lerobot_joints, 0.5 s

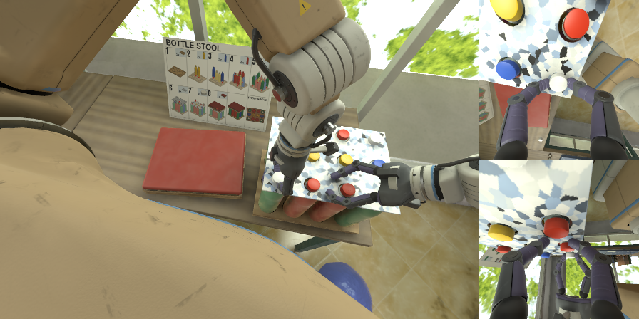R joints 97 36 -120 113 -26 10 -19, 335 -69 1037, -6 65 -76, -100 -9 0, 29, tips 0 -24 146, 0 22 147. L joints 121 -9 -124 113 -44 15 -115, 283 50 1038, 0 0 -100, -80 -60 -1, 23, tips 0 19 145, 0 -21 146. Torso joints 627. Base. Head 31 61. Camera 70 32 1478, 41 25 -88, 52 -86 0
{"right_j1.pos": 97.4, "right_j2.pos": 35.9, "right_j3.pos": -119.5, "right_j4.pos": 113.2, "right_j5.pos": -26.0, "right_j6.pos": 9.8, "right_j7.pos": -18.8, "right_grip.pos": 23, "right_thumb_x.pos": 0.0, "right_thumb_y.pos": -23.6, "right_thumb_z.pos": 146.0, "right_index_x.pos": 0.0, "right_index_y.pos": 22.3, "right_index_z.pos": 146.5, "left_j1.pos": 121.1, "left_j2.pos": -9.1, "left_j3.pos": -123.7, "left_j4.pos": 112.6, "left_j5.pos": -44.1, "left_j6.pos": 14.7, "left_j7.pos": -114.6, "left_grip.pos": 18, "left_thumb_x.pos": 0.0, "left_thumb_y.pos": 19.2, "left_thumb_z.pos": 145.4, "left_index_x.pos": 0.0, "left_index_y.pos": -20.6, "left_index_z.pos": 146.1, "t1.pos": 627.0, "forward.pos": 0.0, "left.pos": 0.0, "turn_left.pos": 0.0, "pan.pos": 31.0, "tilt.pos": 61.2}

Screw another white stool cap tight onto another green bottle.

{"right_j1.pos": 96.7, "right_j2.pos": 35.3, "right_j3.pos": -120.0, "right_j4.pos": 112.7, "right_j5.pos": -26.2, "right_j6.pos": 9.0, "right_j7.pos": -19.0, "right_grip.pos": 27, "right_thumb_x.pos": 0.0, "right_thumb_y.pos": -25.0, "right_thumb_z.pos": 146.9, "right_index_x.pos": 0.0, "right_index_y.pos": 25.4, "right_index_z.pos": 148.5, "left_j1.pos": 124.1, "left_j2.pos": -10.9, "left_j3.pos": -127.0, "left_j4.pos": 112.9, "left_j5.pos": -38.8, "left_j6.pos": 15.7, "left_j7.pos": -161.2, "left_grip.pos": 22, "left_thumb_x.pos": 0.0, "left_thumb_y.pos": 22.8, "left_thumb_z.pos": 145.5, "left_index_x.pos": 0.0, "left_index_y.pos": -23.9, "left_index_z.pos": 146.3, "t1.pos": 626.3, "forward.pos": 0.0, "left.pos": -0.1, "turn_left.pos": 0.0, "pan.pos": 31.0, "tilt.pos": 61.2}
